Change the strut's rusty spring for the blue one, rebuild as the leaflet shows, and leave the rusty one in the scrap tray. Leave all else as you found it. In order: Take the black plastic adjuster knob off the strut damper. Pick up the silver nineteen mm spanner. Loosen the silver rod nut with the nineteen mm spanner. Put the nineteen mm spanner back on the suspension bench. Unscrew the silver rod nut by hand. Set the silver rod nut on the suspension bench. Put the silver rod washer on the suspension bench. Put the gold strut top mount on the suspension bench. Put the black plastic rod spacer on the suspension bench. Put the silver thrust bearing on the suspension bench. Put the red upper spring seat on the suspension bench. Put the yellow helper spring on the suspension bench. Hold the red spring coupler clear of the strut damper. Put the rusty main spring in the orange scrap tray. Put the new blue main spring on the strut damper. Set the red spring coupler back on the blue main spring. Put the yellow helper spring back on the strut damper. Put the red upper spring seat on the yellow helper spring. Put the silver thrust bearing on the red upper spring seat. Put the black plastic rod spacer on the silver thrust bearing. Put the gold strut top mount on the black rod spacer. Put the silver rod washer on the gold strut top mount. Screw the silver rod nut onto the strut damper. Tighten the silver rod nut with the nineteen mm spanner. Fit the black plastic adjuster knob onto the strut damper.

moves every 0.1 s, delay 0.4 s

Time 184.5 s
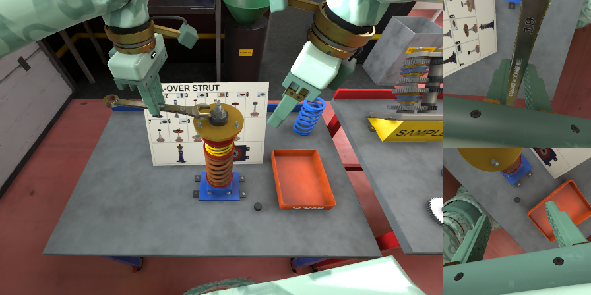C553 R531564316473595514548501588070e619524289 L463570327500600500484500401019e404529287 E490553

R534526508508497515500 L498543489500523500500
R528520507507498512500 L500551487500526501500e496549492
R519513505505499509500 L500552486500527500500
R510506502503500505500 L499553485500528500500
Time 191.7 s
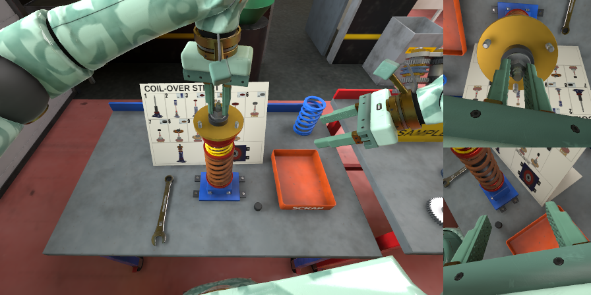C553 R556584323436571530543500591070e638536251 L499571326500600500400500509018e435532296 E490553

L501499500500441500500
L501499500501441500500
L502499500501442500500
L502499501501441500500
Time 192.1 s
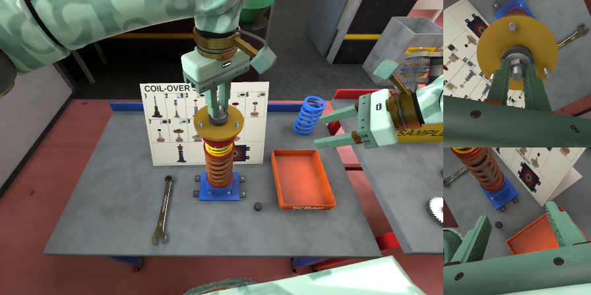C553 R556584323436571530543500591070e638536251 L498571326500600500437500422018e434520295 E490553

L502499501501441499500
L502499502501441499500
L502499502501441500500
L501499503501441500500
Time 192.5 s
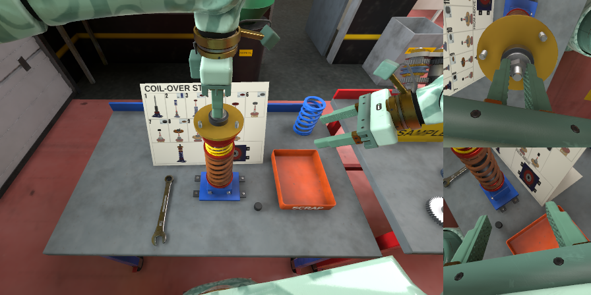C553 R556584323436571530542500591070e638536251 L498571326500600499508499400018e435512293 E490553

L501499503502441500500e507487494
L501499503502441500500e502496498
L501499503502441499500e499500500
L500499503502443499500e500499500
